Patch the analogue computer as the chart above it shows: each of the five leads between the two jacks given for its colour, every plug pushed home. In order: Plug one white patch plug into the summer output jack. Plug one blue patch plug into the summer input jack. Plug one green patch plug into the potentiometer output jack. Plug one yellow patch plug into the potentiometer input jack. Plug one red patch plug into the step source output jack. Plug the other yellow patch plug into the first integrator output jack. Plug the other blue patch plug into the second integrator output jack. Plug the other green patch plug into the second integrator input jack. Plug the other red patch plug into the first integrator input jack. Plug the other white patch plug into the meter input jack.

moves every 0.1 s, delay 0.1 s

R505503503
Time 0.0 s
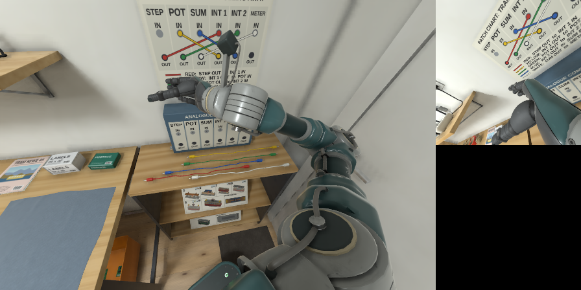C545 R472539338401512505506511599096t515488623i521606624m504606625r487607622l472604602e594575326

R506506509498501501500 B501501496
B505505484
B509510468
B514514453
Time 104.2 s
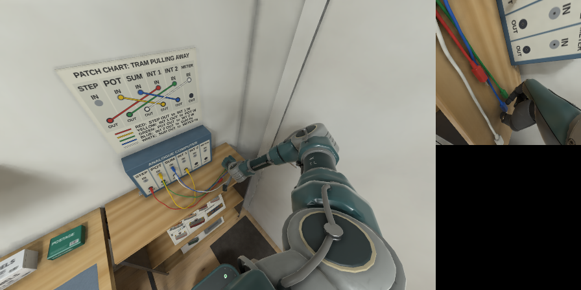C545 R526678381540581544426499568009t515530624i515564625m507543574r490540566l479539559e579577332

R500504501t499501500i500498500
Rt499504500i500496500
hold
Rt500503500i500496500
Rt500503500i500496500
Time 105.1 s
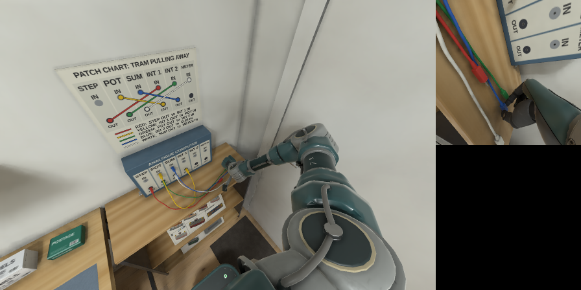C545 R526678381539581544426499568002t514535624i516560626m507543574r490540566l479539559e579577332

Rt502516494i503482493r500500497l501500497
Rt502516494m500500497r500500497l501500497
Rt502517494i503483494m500500497r500500497l501500497
Rm500500497r500500497
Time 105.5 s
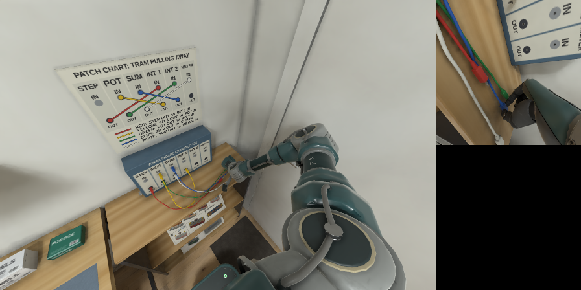C545 R526678381539581544426499568000t515536624i516558625m507543571r490540563l479539557e579577332

Rm500500497r500500497l500500498
Ri503483493m500500497r500500497l500500498
hold
R501501502m500500497r500501498l500501498
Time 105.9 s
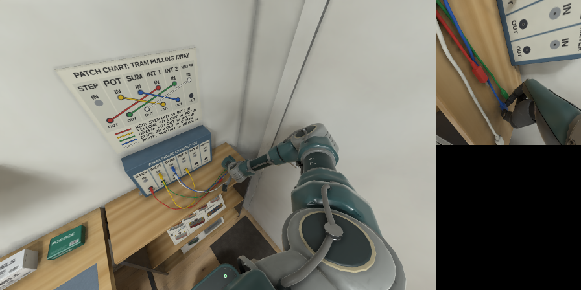C545 R526678381539581544426499568000t515536624i516557625m507544568r490540559l479539554e579577332

R500489501
R498476501500499500500t502514495i502486495m500500497r499501498
R493474499500495500500t501509497i501492497m500501498r499501498l500501499e514481497
R487481495499489500500t501507498i501494498e510484498
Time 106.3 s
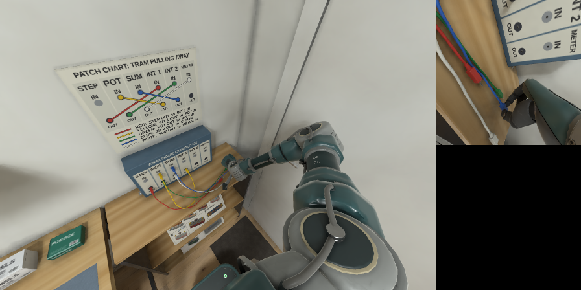C545 R526672381539581544426499567000t515536624i516557625m507544565r490541557l479540552e582574331

R481489493499485500500r500502499l500501499
R478495492500482500500i501493498
R477498492500481500500
R478499492500481500500t501508497i501492497
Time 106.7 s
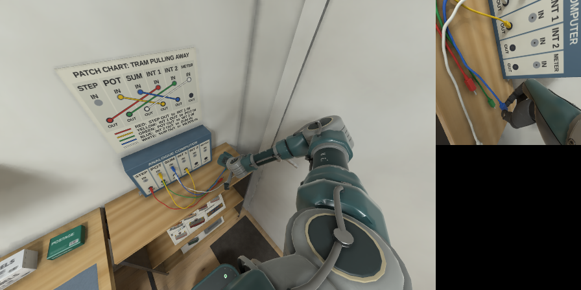C545 R516665377528581552412500547001t515535624i516558625m507545563r490543556l478542551e584569331

R477499491500481500500t501507498
R477499491499481501500t501508497
R477499491499481501500t501507498i501493498
R478499491499481500500t502509497i502491497e497494503
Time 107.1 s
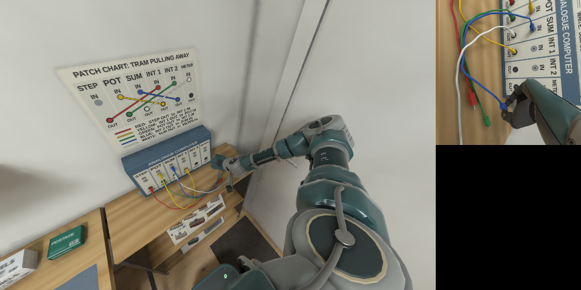C545 R507663373514581558403500523001t515535624i516557625m507545563r490543556l478542551e584569331

R477499492500480500500t502511497i502490497e495494504
R477498492500481501500t502513496i502488496e495494504
R478499492499481501500t503515495i502486495e494495504
R478500493499481500500t502516494i502484493
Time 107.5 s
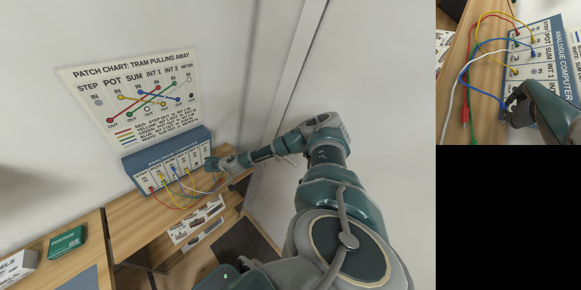C545 R496662368497580559400500494001t515536624i517558625m507545563r490543556l478542551e582568333

R479501496500481500500t503517494i503483493
R481502500500481501500
R484505507499481501500
R486508512499481500500
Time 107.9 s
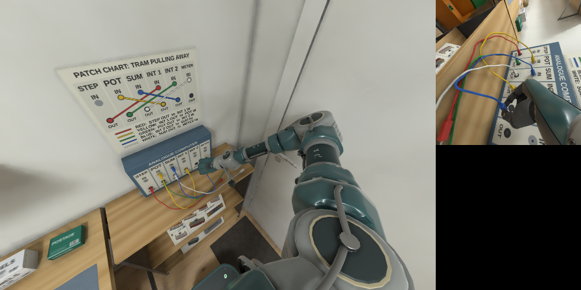C545 R487661366480580556406500466000t515536624i518557625m507545563r490543556l478542551e578569334

R488510515500483500500
R491509514500486500500
R495507510500491500500
Rt504514495i499486494m500500499
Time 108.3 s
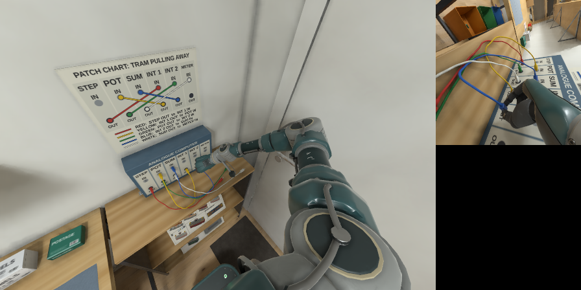C545 R480664370466581548419500442000t514536624i519557625m507545563r490543556l478542551e572575335

Rt504508498i498492497
Rt504507498i499494498
hold
hold
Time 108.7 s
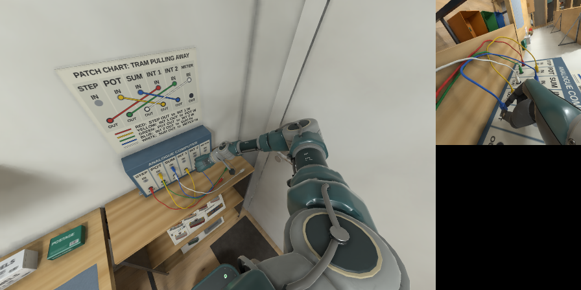C545 R480664370465580548420501441001t516535624i516558625m507545562r490543556l478542551e572575336

Rt501508498
R500503503
R498502506499499500500
R496502508499498500500
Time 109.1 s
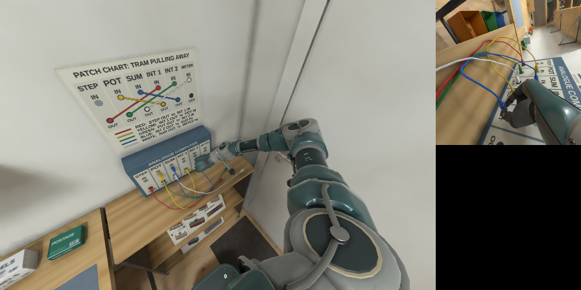C545 R480664371465580548419501441001t517535624i516558625m507545562r490543556l478542551e572575336

R495502508
R497503507
R497503507
R497503507
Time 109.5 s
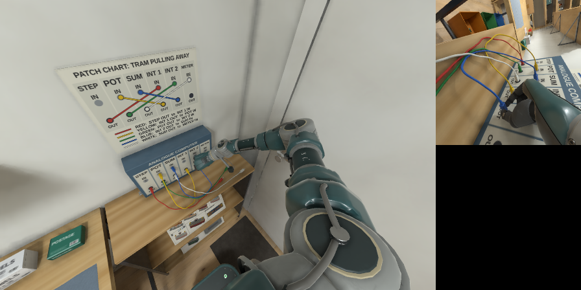C545 R479664373464581547420500439001t517535624i516558625m507545562r490543556l478542551e569576336

Rt500507498
R499502504
Rt500509497i502491497
Rt500511496i502489496
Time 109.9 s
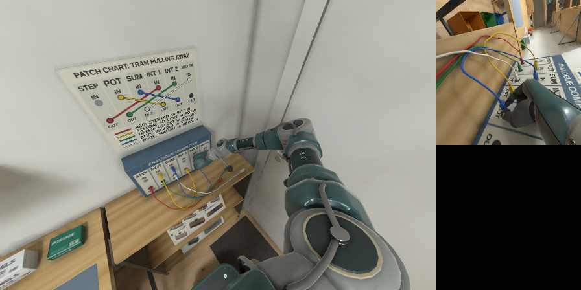C545 R478664374464581547420500439001t517535624i516558625m507545562r490543556l478542551e568576337

Rt500513495i502487495
Rt500515495i502486495
Rt501520492i503481492m500500501
R500503504501500501500t503531485i506470484r500500501l500500501
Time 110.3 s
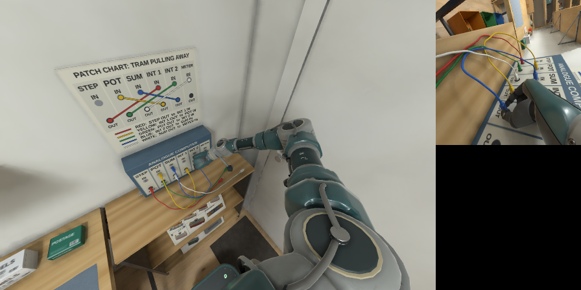C545 R478664374464581547420500439000t516536624i516557625m507545562r490543556l478542551e568576337

R501504505502499501500t504535482i507466481
R500503507503498502500i508466480r499500500
R498502509503496502500r500500499l500500499
R498503510503494502500i507465480
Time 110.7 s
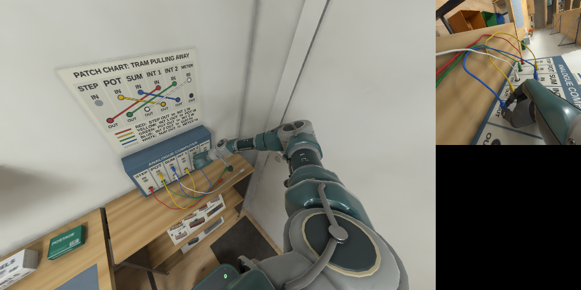C545 R478664375462579548421500438000t516537623i516557625m507545563r490543557l478542552e569578336

R497503511503494503500
R497502511503495503500
R496502512503496502500
R494502513
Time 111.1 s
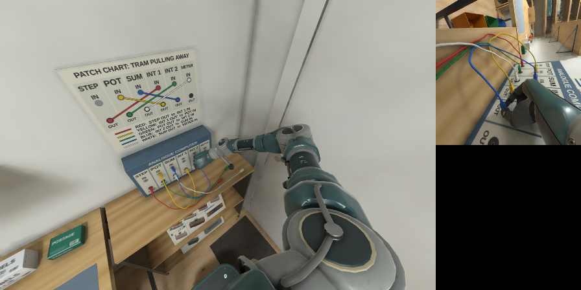C545 R477664377455576547427500431000t518538623i517557625m507545563r490543556l478542551e568581336

R493502514
R494502513501500501500t501533482m500500499
hold
hold
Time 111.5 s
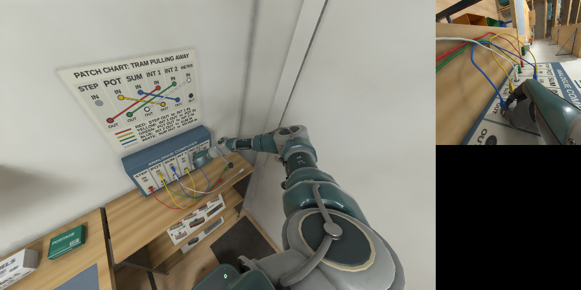C545 R476664378454575547429500430000t519538623i517558625m507545563r490543556l478542551e566582337

R499502506t501525488i505472486
R502502502t500509497i501490497
R502503501t500499500i500501500
R501501501t500499500
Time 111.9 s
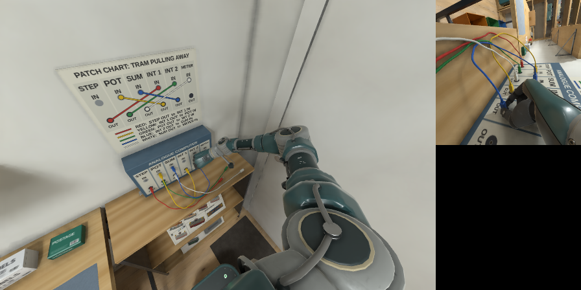C545 R477664377453575547429500430000t519537623i516559626m507545562r490543556l478542551e568581336

R501493501499502499500t500499500i500501500
R502484499497505498500t500499500i500502500
R505480498496508497500t500497500i500503500m500500501
R508482498496510497500t498496501m500500504r500497503l500499501
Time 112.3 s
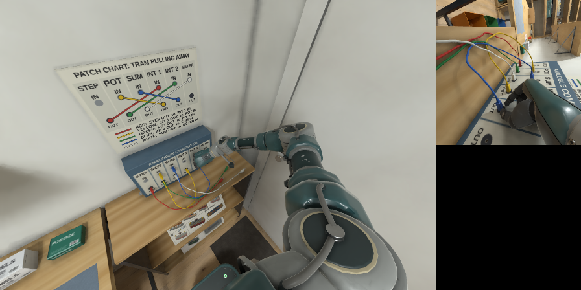C545 R477660376456576548426500433002t519536623i516560626m507545562r490543556l478542551e570577335

R510489500497514498500t497496501i499502500m500497506r500498506l501498505
R512496501499517499500t497497501m499499507r500499505l501499504
R513501502500517500500m499500503r500500503l500500504
R514502503499518500500m500500502r500500502l501499504
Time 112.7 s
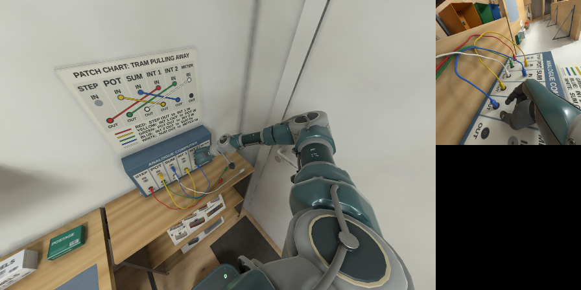C545 R482653375471579554412500452007t516531624i515564626m506543569r490541561l478540555e576567335

R514502503499518500500t499499500m500500502r500500502l501499504
R514502503500518500500r500500502
R515503503500518500500m500500502r500500502
R514503503500517500500m500500502r500500502l500500501
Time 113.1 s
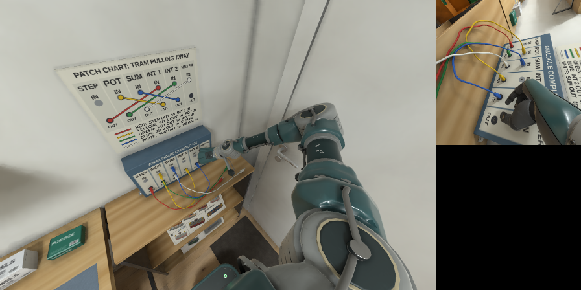C545 R489653376486580559403499478008t515530624i515564626m506543571r490541564l479539559e577561336

R513503503499517500500m500500502r500500502e501491500
R513504503499518499500e502498499
R513506503500518499500m500501502e504502498
R514506503500518499500e505506497
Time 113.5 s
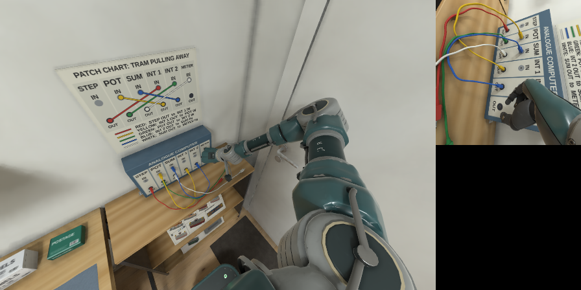C545 R495653376500580560400499501008t515530624i515564626m506543573r490540566l479539560e578559336

R519509504500518500500e510510494
R525514505499517500500e514514491
R530520506499517500500
R531525507500516500500
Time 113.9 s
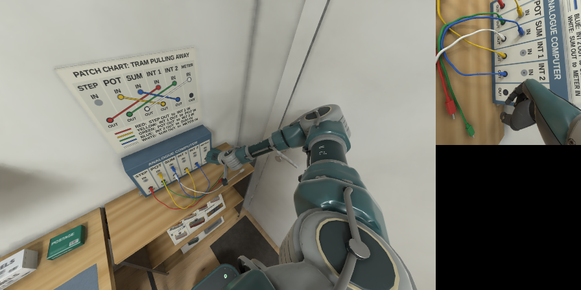C545 R504656377516581557404500527009t515530624i515564626m507544574r490540566l479539560e581564333

R528526507500514500500
R523522507500512500500
R513514505500507499500
R505507503500503500500
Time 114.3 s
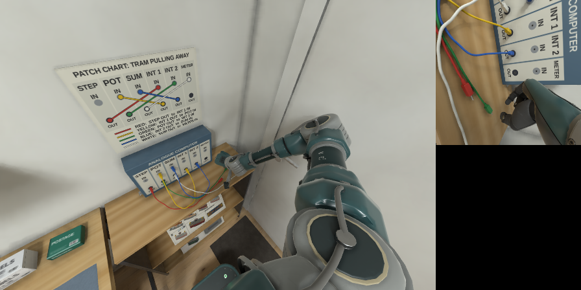C545 R516666379528581552412500548009t515530624i515564626m507544574r490540566l479539560e583570332

R501503501500501500500
hold
hold
R500503502
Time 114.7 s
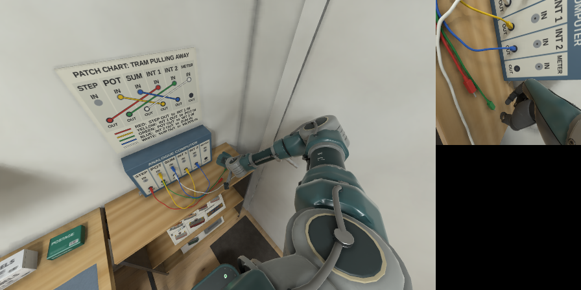C545 R517667379530581551414500550009t515530624i515564626m507544574r490540566l479539560e582570332

R500504502
R499513502
R498522502
R499523502
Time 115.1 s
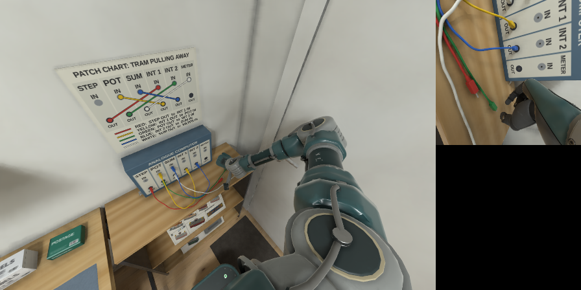C545 R517671380530581551414500550009t515530624i515564626m507544574r490540566l479539560e580573332

R500517501
R500513501
R500511502
R500507502
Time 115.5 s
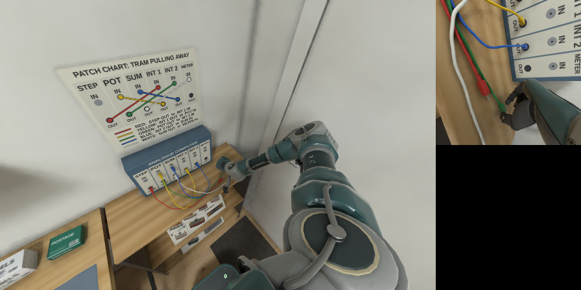C545 R517677379530581551414500550009t515530624i515564626m507544574r490540566l479539560e578576333

hold
hold
Rt500503500i500496500
Rt500505500i500494500
Rt500505500i501494500
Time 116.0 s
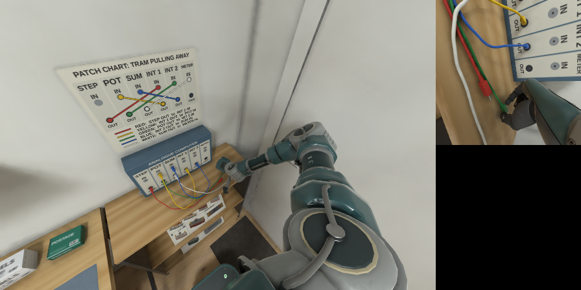C545 R517677379530581551414500550006t515531624i515562626m507544574r490540566l479539560e578577333

Rt500505500i501494500
Rt500501499i500497499
Rt500507498i501491497m500500499r500500499l500500499
R501503502t501515495i502485494m500500497r500500497l500500497
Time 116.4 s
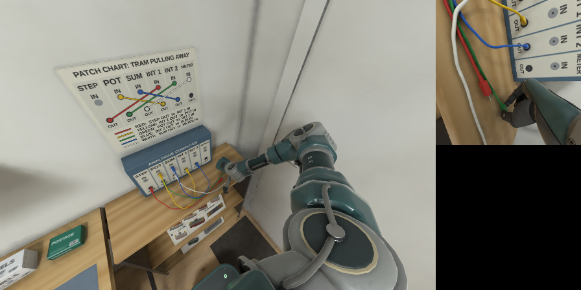C545 R517677379530581551414500550002t515534625i516558626m507544575r490540566l479539560e578577333

Rt502520493i503482493l501500497
Rm500500497r500500497
Ri503482492m500500497r500500497l501501497
Rm500500497
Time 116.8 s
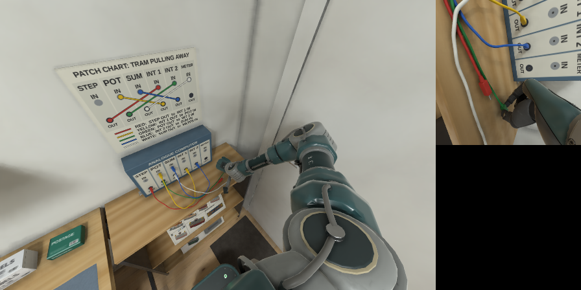C545 R517677380530581551414500550000t515535624i516557625m507544570r490540562l479539556e578577333

Rm500500497r500500497l500500498
Ri503482493m500500497r500500497l500500498
hold
R500500502m500500497r500501498l500501498
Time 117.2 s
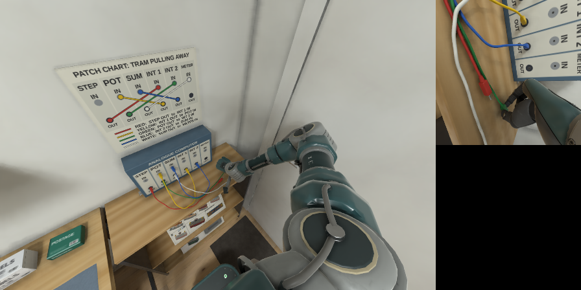C545 R517677379530581551414500550000t515535624i516557625m507544567r490540559l479540553e578577333

R500489502e506488500
R499477501500499500500m500500497r499501498e511481499
R494472498500496500500e516480496
R490475495500491500500t503519493m500501498r499501499l500501499e514482496
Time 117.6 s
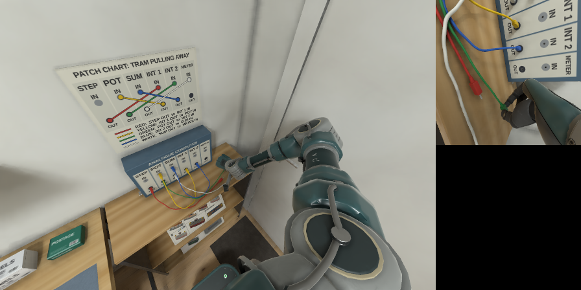C545 R516670379529581552413500549000t515535624i516557626m507544564r490541557l479541552e580573332

R485479493500486500500
R482484492499483500500
R481487491499482500500
R481487491499482500500
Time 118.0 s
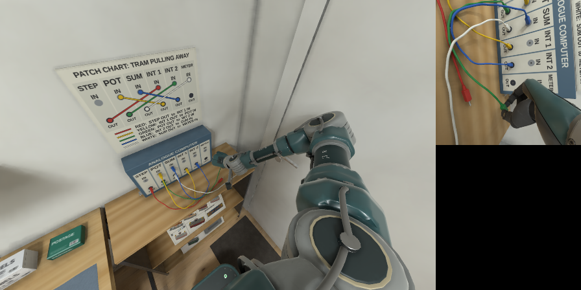C545 R509660375517581557404500529000t515535624i516557626m507545563r490542556l478542551e584567331

R480487491499482501500
R480487491499482501500e508493496
R481487491500482500500e505491498
R481487491500482500500e499486502
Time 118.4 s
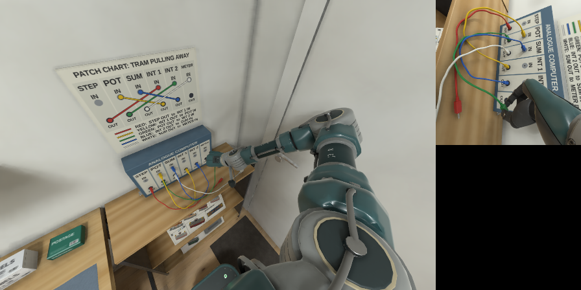C545 R500654370501581559400500502000t515535624i516557626m507545563r490542556l478542551e586563331

R480486491499482500500
R481487492499482500500
R482490494499482501500
R483493498499482501500
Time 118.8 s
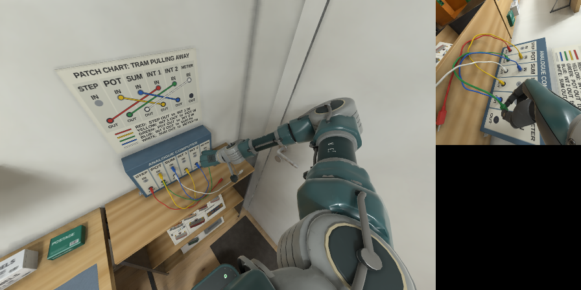C545 R491647366485581557403500475000t515536624i516557626m507545563r490542556l478542551e584557333

R484497504499482500500
R484502511500482500500
R487506515500484500500
R490509515499486500500
